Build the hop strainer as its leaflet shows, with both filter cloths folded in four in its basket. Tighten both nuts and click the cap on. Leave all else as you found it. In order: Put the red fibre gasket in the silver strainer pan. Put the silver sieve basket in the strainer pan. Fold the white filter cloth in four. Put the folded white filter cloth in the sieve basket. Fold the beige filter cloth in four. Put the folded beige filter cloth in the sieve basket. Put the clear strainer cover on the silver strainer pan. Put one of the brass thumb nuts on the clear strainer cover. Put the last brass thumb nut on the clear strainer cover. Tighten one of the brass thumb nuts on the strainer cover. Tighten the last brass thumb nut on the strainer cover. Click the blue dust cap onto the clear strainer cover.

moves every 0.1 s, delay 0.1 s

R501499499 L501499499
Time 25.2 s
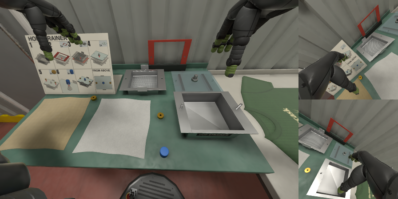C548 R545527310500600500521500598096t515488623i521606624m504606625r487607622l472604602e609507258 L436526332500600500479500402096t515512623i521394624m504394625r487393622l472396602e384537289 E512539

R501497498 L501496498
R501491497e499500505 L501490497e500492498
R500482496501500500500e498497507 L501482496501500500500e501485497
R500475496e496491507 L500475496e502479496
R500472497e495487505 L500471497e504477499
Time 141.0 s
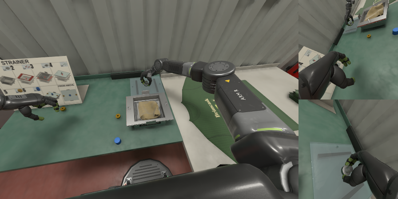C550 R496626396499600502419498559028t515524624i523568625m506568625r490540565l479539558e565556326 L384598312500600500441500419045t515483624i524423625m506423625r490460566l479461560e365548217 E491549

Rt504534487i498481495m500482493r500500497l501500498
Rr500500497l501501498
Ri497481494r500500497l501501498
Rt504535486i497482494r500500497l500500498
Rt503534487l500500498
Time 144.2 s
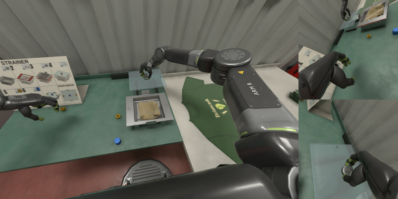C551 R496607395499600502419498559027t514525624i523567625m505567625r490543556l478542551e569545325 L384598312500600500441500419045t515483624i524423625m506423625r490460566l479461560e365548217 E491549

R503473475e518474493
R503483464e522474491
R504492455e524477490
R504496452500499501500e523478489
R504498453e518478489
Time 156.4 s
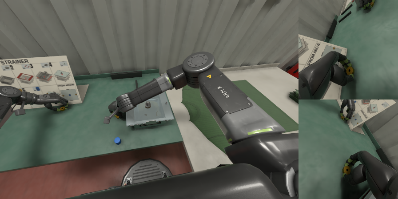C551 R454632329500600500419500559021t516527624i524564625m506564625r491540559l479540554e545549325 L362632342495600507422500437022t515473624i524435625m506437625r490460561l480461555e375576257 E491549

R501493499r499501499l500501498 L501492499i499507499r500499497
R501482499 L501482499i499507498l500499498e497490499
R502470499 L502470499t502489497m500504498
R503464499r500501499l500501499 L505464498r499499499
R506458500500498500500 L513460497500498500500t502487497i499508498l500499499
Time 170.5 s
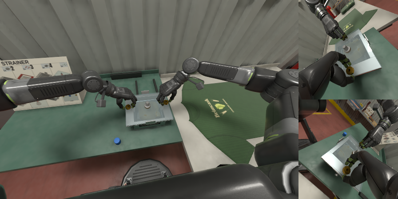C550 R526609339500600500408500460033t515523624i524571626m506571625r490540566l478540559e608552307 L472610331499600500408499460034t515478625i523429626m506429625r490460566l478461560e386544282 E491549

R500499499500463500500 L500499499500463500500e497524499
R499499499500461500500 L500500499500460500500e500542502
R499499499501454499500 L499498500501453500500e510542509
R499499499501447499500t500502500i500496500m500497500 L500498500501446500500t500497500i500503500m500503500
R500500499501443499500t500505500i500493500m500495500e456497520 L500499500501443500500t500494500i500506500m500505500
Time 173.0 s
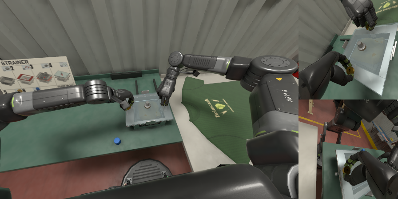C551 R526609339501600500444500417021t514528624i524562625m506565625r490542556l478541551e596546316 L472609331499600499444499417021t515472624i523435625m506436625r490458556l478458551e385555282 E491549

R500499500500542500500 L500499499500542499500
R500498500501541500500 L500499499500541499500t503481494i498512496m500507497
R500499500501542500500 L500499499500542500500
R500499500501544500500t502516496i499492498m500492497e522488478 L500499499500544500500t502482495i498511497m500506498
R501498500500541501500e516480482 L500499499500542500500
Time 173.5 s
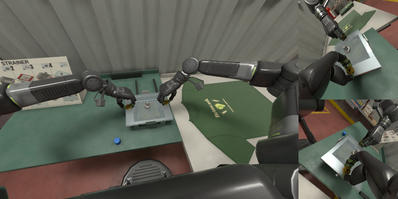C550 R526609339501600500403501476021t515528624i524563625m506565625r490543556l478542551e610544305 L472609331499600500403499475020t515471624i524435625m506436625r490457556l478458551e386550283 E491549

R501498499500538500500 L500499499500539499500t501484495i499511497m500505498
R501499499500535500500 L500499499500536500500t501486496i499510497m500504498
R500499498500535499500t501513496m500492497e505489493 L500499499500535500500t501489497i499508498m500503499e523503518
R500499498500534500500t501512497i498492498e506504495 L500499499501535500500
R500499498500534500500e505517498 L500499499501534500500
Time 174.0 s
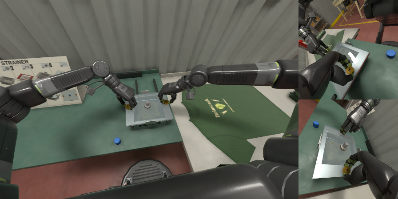C551 R526609338501600499408501539021t515529624i525563626m506566625r490543556l478542551e615536299 L472609331500600500408500539021t515471624i524434625m506436625r490457556l478458551e396556291 E491549

R501500498500537499500t501511497i498493498m500493498 L500499499500537500500
R500500498500543499500 L500499499500543501500
R500499499500549499500t502510498m499493498e486526517 L499499499500549501500t501487496i498510497m500505498e541498521
R500500499500553500500i499493498 L499499499501551501500t501489497i499509497m501504498
R501500499500549500500t501506499i499495499m500495499 L499499499500547500500t500493498i499506498m500503499e536488515
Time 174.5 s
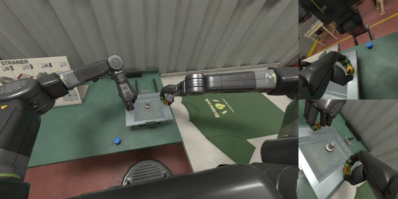C551 R526609338500600499451500587021t514528624i524564626m506566626r490543556l478542551e614543302 L473609331500600500453500588021t515471624i524434626m506436625r490457556l478458551e411556300 E491549

R500499498500541499500t500502500i500499500m501499500 L499499499500539500500t500499500i500501500m500501500e530483512
R500499498500530498500t499500500i500501500m501501500 L499499499500529500500t500501500i500499500m499499500e522480508
R500500498499517499500t499499500i500501500m500502500 L499499499501517501500t500501500i500498500m500498500
R500500498499504499500t499498499i499502499m500502499 L499499499501505501500t500502500i500498500m500498500
R500500499500489499500t499497500i499502500m500502500 L499499499500489500500t500503500i500498500m500497500
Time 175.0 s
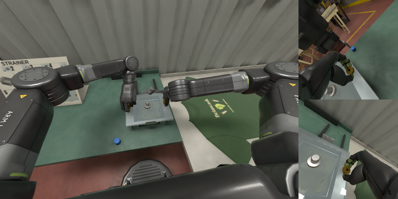C551 R526609339499600500510500599024t515527625i525566626m507568626r490543556l478542551e602548312 L473610331500600500510500599024t515473624i524432626m505434625r490457556l478458551e423550305 E491549

R500499499500475499500t500495499i499507499m500505499r500499502l500499501 L499499499500474500500t500504500i500497500m500495500r500501502l500501501
R500499499500460500500t500497500m500503500r500497503l500498505e532495474 L499499498500459500500r501503503l501503503e471503490
R499498499500450501500i500504499r500498506l500499504 L500499498500451500500m501498500r500502506l501502505
R499498499501450501500i500499500r500499504l501498504e528490473 L499499498500450499500r500501504
R499497499501454501500i500498500m499499500r500500503l501499504 L499499499500454499500r500500503l500500502
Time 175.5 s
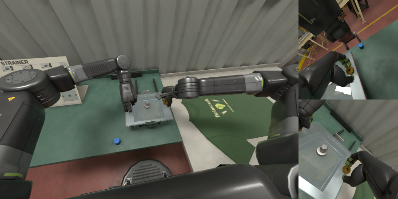C551 R526610338501600499465502594034t515523624i524573625m507572625r490540559l478540554e612547304 L472609331499600500465500594033t515477624i524429626m506429625r490460559l479461554e414551302 E491549

R499498499500457501500r500500502l501499504 L499499499500457499500r500500502l500500502
R500498500500459501500r500500502 L499499499500459499500r500500502
R499498501501461501500r500500502 L499499499501461499500r500500502
R499498500501462501500r500500502l500500501 L499499499501462500500r500500502l500500502
R499499499500461501500r500500502e494512508 L500499499500461500500r500500502e475490480
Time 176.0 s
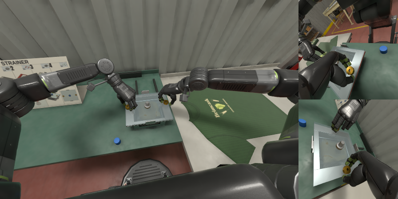C551 R526609339501600499411501546033t515523624i524571625m506571625r490540564l479539559e617544298 L472609331500600500411500546033t515477624i524429626m507429625r490460563l478461557e397552293 E491549

R500499499500459501500r500500502 L500499499500459499500r500500502
R499499499500458501500 L499499498500458499500l501500501
R499498499500459500500 L499498498500461499500
R499499499500462500500 L500498498500463500500e491475489
R499499499500464500500 L500499499500465500500
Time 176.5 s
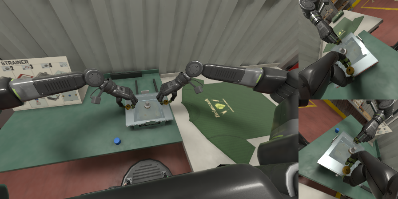C551 R526609339500600500402500481033t515523624i524571625m506571625r490540566l479539559e612549304 L472609331500600500402500481033t515477624i524429626m507429625r490460566l479461559e387546284 E491549

R499499499501465500500 L500499499500465500500e498484496
R500499499501465500500e485502511 L500499498500465500500e496505497
R500499499500465500500 L500499498500464500500e496524499
R499499499500463499500 L500499499501462500500e498537502
R498499499500455499500e463498521 L499499501501455500500e508542509
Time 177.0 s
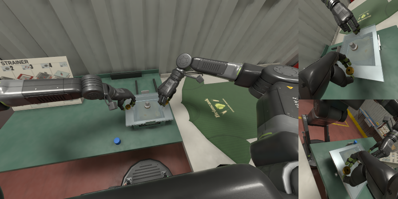C551 R526609338499600501430500429033t515523624i524571625m506571625r490540566l479539559e601551312 L472609330499600499429499430033t515477624i524429626m507429625r490460566l479461559e385543282 E491549

R499499499500448500500t500502500i500498500m500498500 L499499501500447500500t500498500i500503500m500502500
R500500499500444500500t500505500i500496500m500495500e456497520 L500499500500443500500t500495500i500506500m500505500
R500500499500444499500i500496500 L501499499501443501500
R500499499501452499500t500501500i500496500m500495500e466487512 L501499499501451501500t500496500i500506500m500505500
R500499498501463500500i500498500m500499500e475482508 L501498499500463501500i500502499m500501499
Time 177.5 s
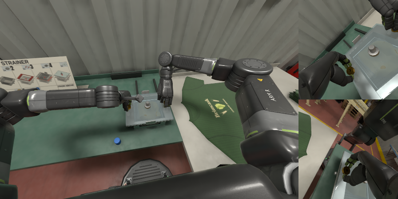C551 R526609339499600500507500400027t515525624i524568625m506567625r490540566l479539559e583551321 L472610331501600499507499400026t514474624i524433626m507433625r490460566l479461559e395556291 E491549

R500499498501478500500t500509498i499497499m500497498r500500499l500500499 L501499499500478501500t503486496i499506498m499505498r500500498l500500499
R500499499t502521494i499492497m500492496r500500497l500501498 L501499499t505474491i498511496m499509496r500500497l500500497
Rt503531488i498487495m500487494l501500497 Lt505470489i498514495m499512495
Rt503532487i498485495m500487495r500500497l501501497 Lt505470489i498516495m500512495r500500497
Rt504534485i498484494m499487494r500500497 Lt505471489r500500497l501499498
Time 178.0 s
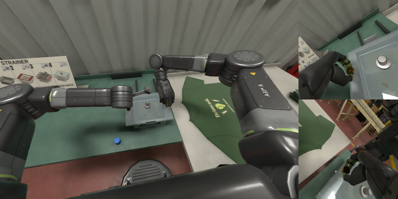C551 R526609339499600500541500409020t515528624i523565624m506562624r490540564l479539558e577546323 L472609330501600501541500409020t513472624i524436625m506437624r490460563l479461557e404559297 E491549

R501499499500505499500t504533486r500500497l500500498e501496499 L500499500499505501500t505473490i498514496m500510496l501499498
R501499499500514499500t503531487i498485495r500500497l500500498 L500499500499514501500t505476492i498512496m500509497r500500497l501499498
R501498499500527500500t503528489i498486496m500490496r500500497l500500498 L500499500499526500500t505479493i498509497m500507497l500500498
R501499499500539500500t504525490i498488496m501491496l500501498 L500499500500539500500t504481494m500506498r500499497l500500498e469490479
R501499499500548500500t504523492i498489497m501492497r500501498l500501498e532503489 L501499500500548500500t503483495i498507498m499505498l500500498
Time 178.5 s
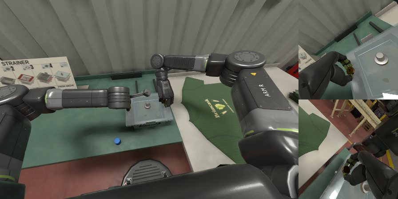C550 R526610339500600500525500403019t514529624i523565625m505562624r491540560l479540554e578546323 L472610331500600500525500403020t513472624i524437625m507437624r490460560l479460554e400558294 E491549

R501499499500553500500t504521493i499490497m500492497l500501498 L501499500500553500500t502484496m499504499r500499498l500499498
R502499500500555500500t504520493m500493497r499501498e541499482 L501499500500555500500t502485496
R502499500500552500500t504519494i499491497l500501499 L501500499500552500500m500503499r499499499e480481481
R502499500500549500500t504518494r499501499 L501500499499548499500l500499499e490465490
R502499499500545501500r500502499 L500500500499543499500e498466497
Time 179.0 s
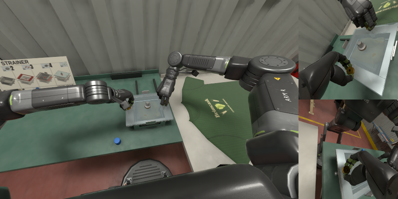C551 R526609339501600500446500416020t514529623i524565625m506563624r490541557l478541551e595546316 L472609331499600500444499417020t514472624i523436625m506437624r490459557l479459552e386551282 E491549

R502499499500541501500 L500499500500539499500t501482495i499510497m500506498r500499499
R502499499500539500500t504520494i498489497m500491497 L500499500501538499500t501481495e505500505
R502499499500540500500t504522492i498488496m499490496 L500499500500540500500t501480494i499511497m500507498r500499499
R502498499500542500500 L500499500500541500500
R502499499500543501500t505522492e520486479 L501499499500541500500t500482495
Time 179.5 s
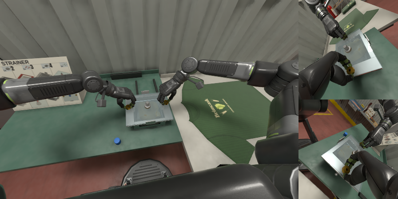C550 R526610339501600500405501470020t514530623i524566625m506563624r490543556l478542551e609545306 L472610331500600500404499471020t514472624i524436625m506437624r490458556l478458551e387545283 E491549

R502498499500540501500t505522492i498487496 L501499499500540500500t500484495i498511497m500506497
R502498499500537500500t504523492i498486496m500489496 L500499499500537500500t500485496i498510497m500505498
R502499498500536500500 L500499500500536500500t500486496i499508498e523508519
R502499498500535500500e506496493 L500499500500534500500m500504499
R501499497500535500500t503521492e507510495 L500499499500535501500t499487497
